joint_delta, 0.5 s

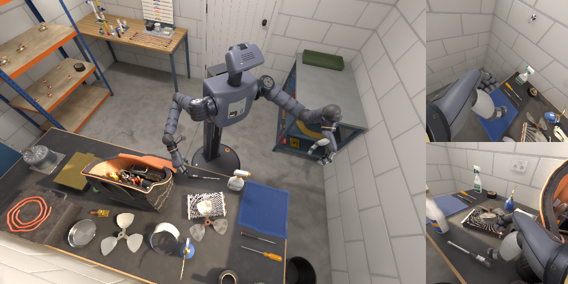R joints -63 -1 50 133 90 -46 -23, 193 -376 187, 36 41 -84, 89 -43 18, 50, tips 15 15 124, 24 79 125, 7 79 126, -10 40 66, -22 39 60. L joints 65 33 -25 105 62 -94 84, 586 129 538, 8 -76 -65, -93 -28 22, 49, tips 15 -15 124, 21 -79 125, 4 -79 126, -12 -80 122, -27 -82 109. Torso joints 758. Base. Camera 670 -516 1250, -45 30 -84, 49 87 5

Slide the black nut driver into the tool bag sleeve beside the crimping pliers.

R554501397399319547603501t500500500i500500500m500500500r500500500l500500500 L500500500501500500500501t500500500i500499500m500500500r500500500l500500500 B500500500
